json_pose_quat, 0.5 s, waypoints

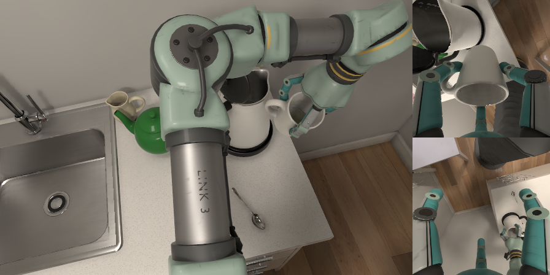R 383 16 469, 0 0 -100, 0 100 0, 142, tips 0 -82 147, 71 41 147, -71 41 147. L 516 319 263, -5 27 -96, 64 -73 -24, 72, tips 0 44 146, 39 -23 146, -37 -22 146. Camera 112 255 790, 41 33 -85, 54 -84 -7
{"right": {"position": [0.383, 0.016, 0.469], "rotation": [0.002, 0.000, -1.000, 0.000], "gripper": 0.142, "thumb": [0.000, -0.082, 0.147], "index": [0.071, 0.041, 0.147], "middle": [-0.071, 0.041, 0.147]}, "left": {"position": [0.516, 0.319, 0.263], "rotation": [0.139, -0.930, -0.340, -0.023], "gripper": 0.072, "thumb": [0.000, 0.044, 0.146], "index": [0.039, -0.023, 0.146], "middle": [-0.037, -0.022, 0.146]}}

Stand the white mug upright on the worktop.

{"right": {"rotation": [0.001, 0.000, -1.000, 0.000]}, "left": {"position": [0.362, 0.364, 0.166], "rotation": [0.050, -0.953, -0.277, 0.112], "gripper": 0.057, "thumb": [0.001, 0.021, 0.140], "index": [0.005, -0.004, 0.133], "middle": [-0.006, -0.009, 0.135]}}
